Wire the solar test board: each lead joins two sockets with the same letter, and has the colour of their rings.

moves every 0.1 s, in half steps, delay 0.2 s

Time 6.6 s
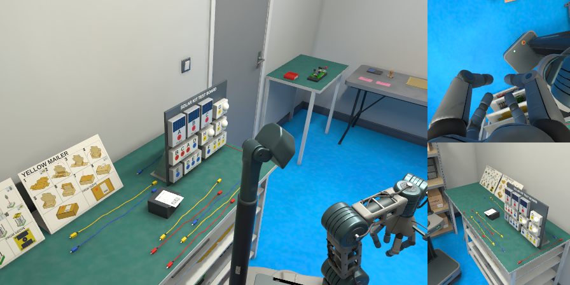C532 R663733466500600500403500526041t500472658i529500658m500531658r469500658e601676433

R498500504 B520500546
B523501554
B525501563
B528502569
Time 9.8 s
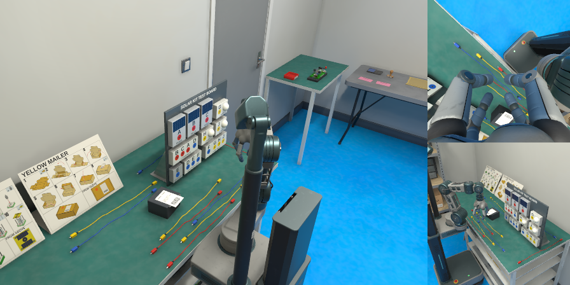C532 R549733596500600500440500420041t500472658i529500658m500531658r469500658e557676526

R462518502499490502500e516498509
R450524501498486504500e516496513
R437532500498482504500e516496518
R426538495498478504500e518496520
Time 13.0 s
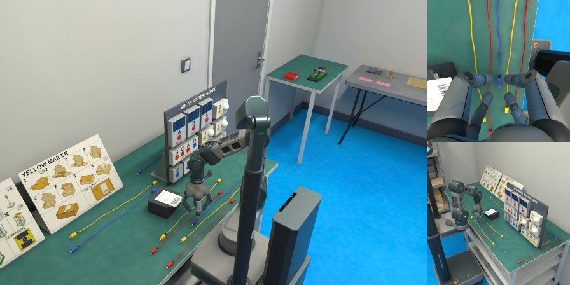C532 R495781557501600501518501402041t500472658i529500658m500531658r469500658e552673547

hold
R500520500
R500540500e475504498
R502550501500502500500e467508497
R503548499
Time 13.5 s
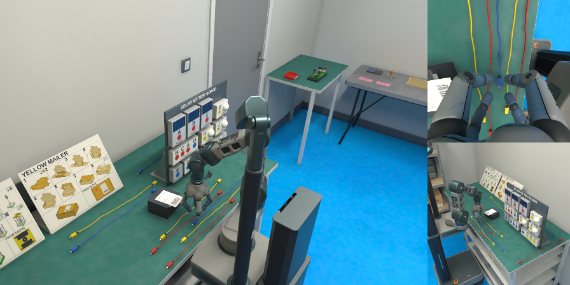C532 R495782557501600501518501402041t500472658i529500658m500531658r469500658e551674547

R501544498
R500538500
R500526500e484510498
R502516501e491508496
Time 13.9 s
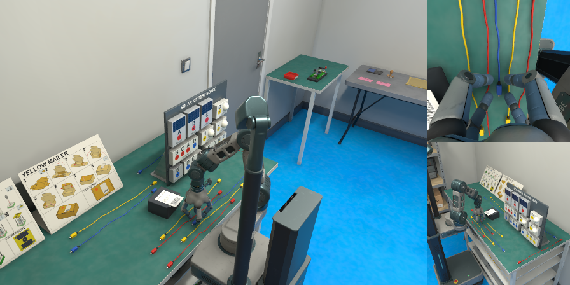C532 R495792557501600501517501401041t500472658i529500658m500531658r469500658e543675547

R500508500
R500502500
hold
R500500500
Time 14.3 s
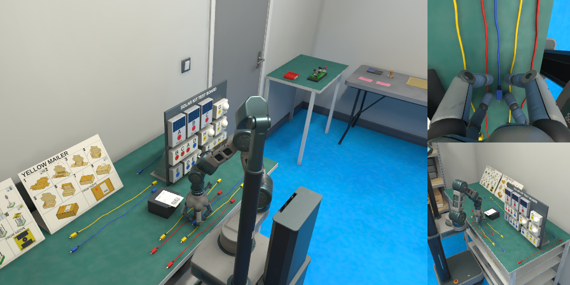C532 R495796557501600501517501401040t500472658i529500658m500531658r469500658e541676547

hold
hold
R500502500
R500506500
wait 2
R500508500
R500510500
hold
R500510500
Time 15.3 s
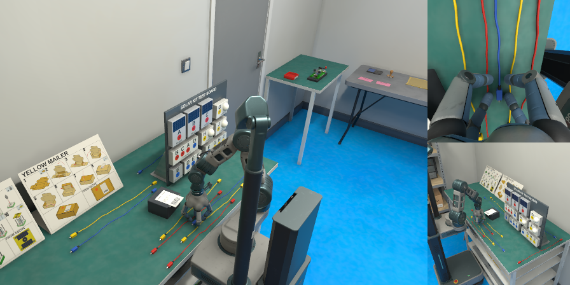C532 R495796557501600501517501401040t500472658i529500658m500531657r469500657e541676547

hold
hold
R500504500
R500498500
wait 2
Rm500492500r509500500
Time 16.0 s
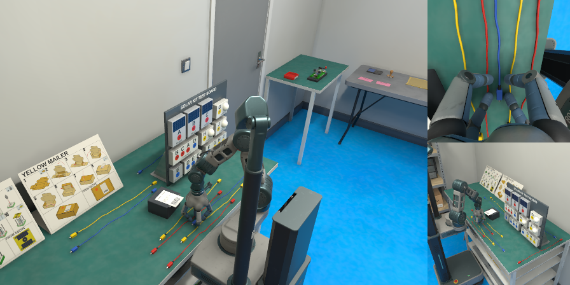C532 R495796557501600501517501401040t500472657i529500657m500531657r469500658e541676547

Rm500493501r507500501
Rm500493501r507500501
Rm500492500r509500500
Rm500492499r508500499
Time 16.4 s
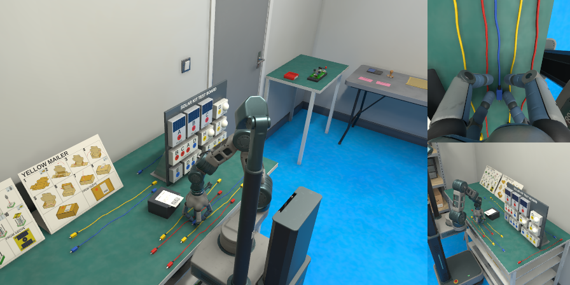C532 R495796557501600501517501401035t500472657i528500657m500525658r476500658e541676547

Rm500493499r506500499
Rm500489497r509500497
Rm500488496r512500496
Rm500486495r514500495
Rm500485493r516500493
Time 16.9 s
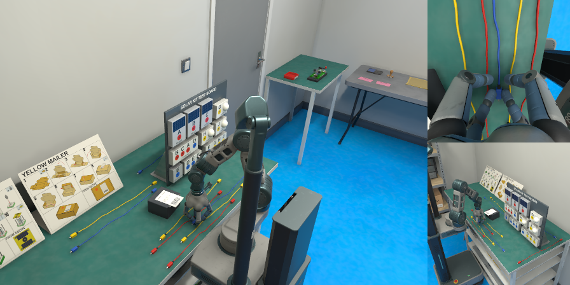C532 R495796557501600501517501401029t500472657i528500657m500519659r481500659e541676547

Rm500483492r517500492
Rr516500492
R502496501
R500474504497498501500
R499450513494498504500
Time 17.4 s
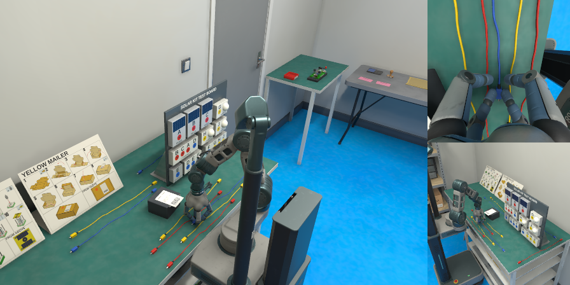C532 R495796557501600501517501401029t500472657i528500657m500519659r482500659e541676547

R498430530487496510500
R500422548481498514500
R505426565479504515500
R510434574479514513500
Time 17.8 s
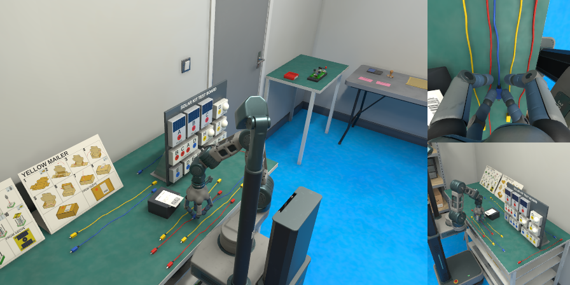C532 R495787560497600497518497402029t500472657i528500657m500519659r482500659e549675546

R516448570485524509500
R518462560494532504500
R519474547500536500500
R518480540501536498500
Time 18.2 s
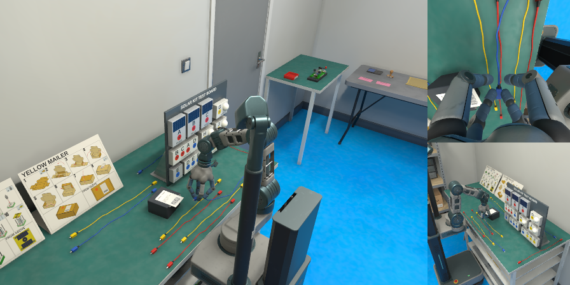C532 R497773573487598484510486402029t500472657i528500657m500519659r482500659e556674547

R515486537502536496500
R513490536503536497500
R511492537503536497500
R510494539502536496500
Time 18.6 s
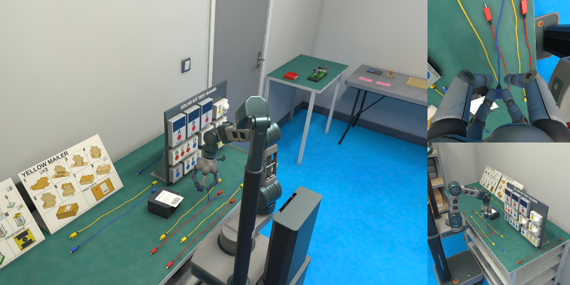C532 R500768582484598488485486402029t500472657i528500657m500519659r482500659e559674546

R507500546502536496500
R502504553500536500500
R494508567500536506500
R486512579498534510500
